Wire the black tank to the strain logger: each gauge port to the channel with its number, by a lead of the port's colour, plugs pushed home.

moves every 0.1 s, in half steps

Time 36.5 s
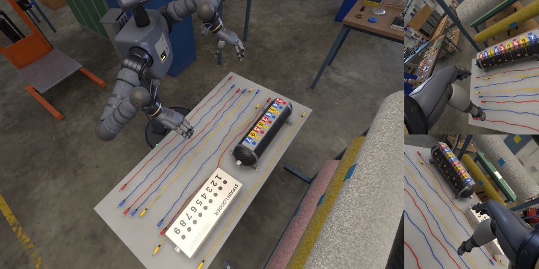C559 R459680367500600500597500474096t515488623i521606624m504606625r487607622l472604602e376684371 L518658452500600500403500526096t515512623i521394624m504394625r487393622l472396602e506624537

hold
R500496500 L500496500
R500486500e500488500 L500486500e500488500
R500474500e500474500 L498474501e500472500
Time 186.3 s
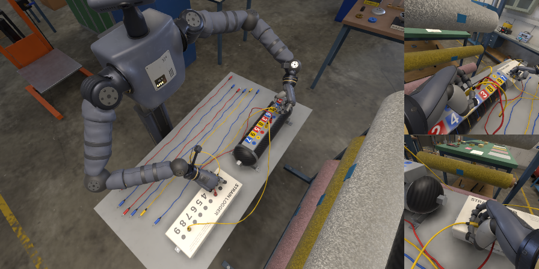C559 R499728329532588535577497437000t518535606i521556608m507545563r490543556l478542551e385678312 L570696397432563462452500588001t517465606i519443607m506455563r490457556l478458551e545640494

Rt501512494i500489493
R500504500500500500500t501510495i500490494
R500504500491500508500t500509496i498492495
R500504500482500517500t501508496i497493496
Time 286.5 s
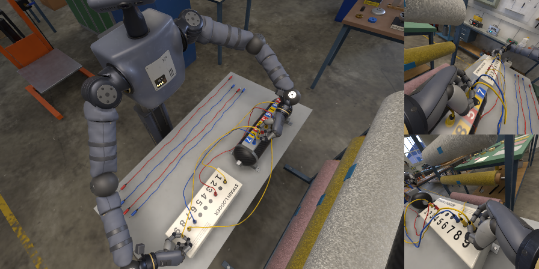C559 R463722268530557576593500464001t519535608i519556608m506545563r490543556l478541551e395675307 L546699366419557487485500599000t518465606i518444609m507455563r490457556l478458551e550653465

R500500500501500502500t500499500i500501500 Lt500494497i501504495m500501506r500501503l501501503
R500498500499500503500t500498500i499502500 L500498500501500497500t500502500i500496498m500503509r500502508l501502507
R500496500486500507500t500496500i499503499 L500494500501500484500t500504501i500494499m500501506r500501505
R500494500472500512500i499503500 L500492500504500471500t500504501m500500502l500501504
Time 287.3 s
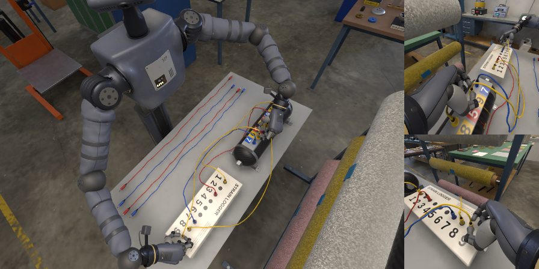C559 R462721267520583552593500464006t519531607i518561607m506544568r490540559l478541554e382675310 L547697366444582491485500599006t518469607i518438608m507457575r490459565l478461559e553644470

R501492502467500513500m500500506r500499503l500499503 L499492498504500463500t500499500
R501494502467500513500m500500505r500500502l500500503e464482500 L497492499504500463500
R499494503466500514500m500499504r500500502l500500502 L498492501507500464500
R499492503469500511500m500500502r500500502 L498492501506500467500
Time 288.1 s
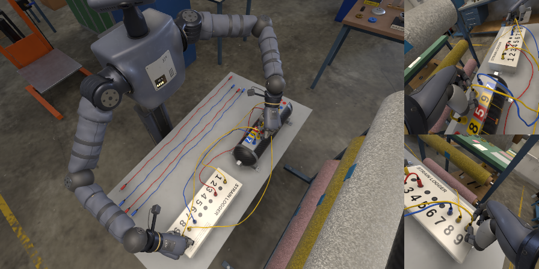C559 R462719266508597524593501464006t518532607i518562608m506543574r490541565l479540559e373670310 L548696366474597496484500599005t518468607i518438608m507457575r490459566l478461559e555635471

R498500501l500499501
hold
L498500501
L498500501
hold
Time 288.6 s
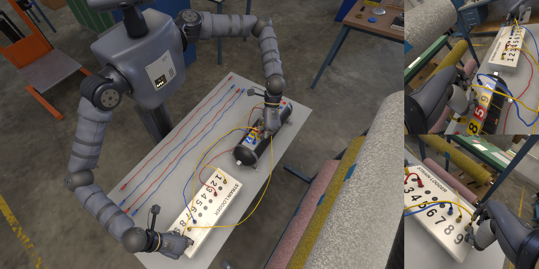C559 R462719266509597525593501464006t518532607i518562608m506543574r490540566l479539560e373670310 L547695366474597496484500599005t518468607i518438608m507457575r490459566l478461559e555635471

hold
R501500502t499505500i500495500 L497500499t500496500i500505500
R503500505 L494500499
Ri501495500 Li501505500e502492496
Rt500502500i500495500 Lt500498500i501505500
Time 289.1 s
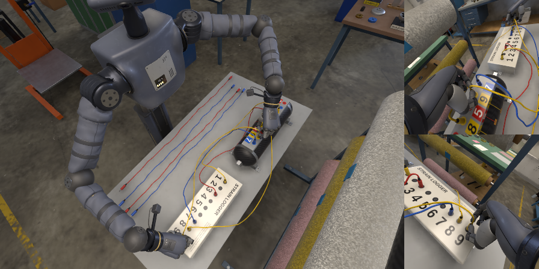C559 R463719267509597525593501464000t517536607i518557608m506543574r490540566l479539560e373670310 L547696366474597496485500599000t518464607i519443608m507457575r490459566l478461559e555634470

Ri500495500 Li501505500
R499500498t500499500i500495500 Lt500502500i500503500
R498500497t501502498i501496498 L504500502t500496496i501506496m500500498r500500499l501500499
R498502497t501510494i502490493m500500497r500500497l500501498 Lt501488493i502511493m500500497r500500497l501500497
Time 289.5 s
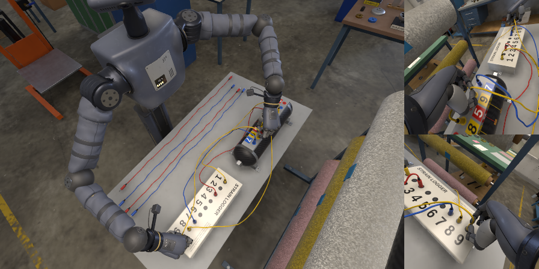C559 R463719267509597525593501464000t517535607i519554609m506543574r490540566l479539560e373670310 L547695366474597496485500599000t518465607i519446609m507457575r490459566l478461559e555634470

R498506497t502517490i503485489l501500497 L504506502t502484491i503514490m500500497
R497510499t502517490i503484489m500500497r500500497l501501497 L501510502m500500497r500500497
R497514502i501484489m500500497r500500497l501501497 L499516503t502486492i503513492m500500497r500500497l500500498
R499518503m500500497r500500497 L498520501t502484491i503514491m500500497l500500498
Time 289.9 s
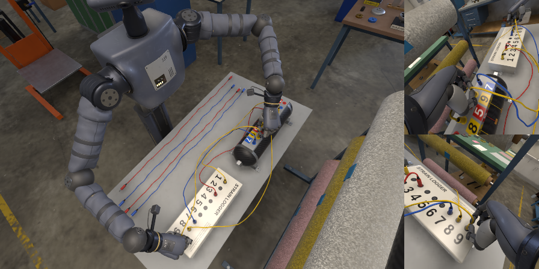C559 R462720266509597524593500464000t517536606i519553608m506543570r490540562l479540556e373671310 L547696366474597495484501599000t517464606i519447608m507457570r491460562l479461556e555634471

R503522501m500500497r500500497l500500498 L499526498t502483490i503516490m500500497r500500497l500499498
R503528501m500500497r500500497l500500498 L501530497m500500497r499500497l500499498
R501532502 L500532500m500500497l500499498
R499530506m500500497r500501497l500501498 L502526499t502485492i502513492m500500497r500499497l500499498
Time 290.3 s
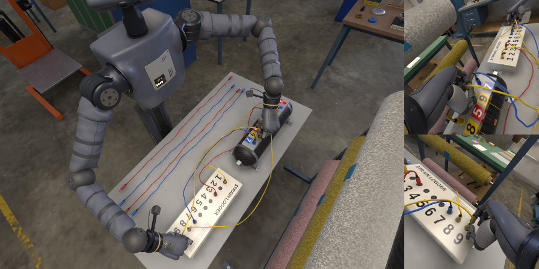C559 R462721266510597524593500463000t517536606i519553607m506543567r490540559l479540554e374671311 L547698366475597495484501599000t517461604i520451605m507457566r490460559l479459553e555635470

R500528507 L502528503m500500497r500499498l500499498
R499530506 L505530504m500499498
R501530504m500501498r499501499l500501498 L506530501m500499498r500499499
L506530498m500499499
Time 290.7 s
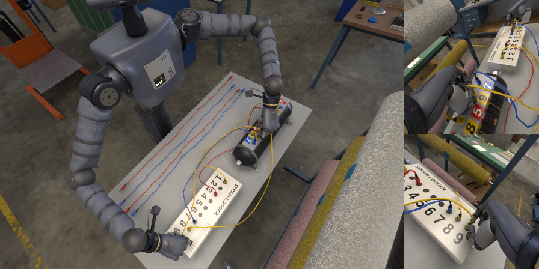C559 R462722266510597524593499463000t517536605i519554607m506543565r490541557l479541552e374672311 L547698366475597494485502599000t517461604i520451605m507456564r490459557l478459551e555636470

R501530502 L508530497r500499499
Rm500501499r500501499 Lr499499499
L507530500
hold
L507528500t502485493i502512493r500499500
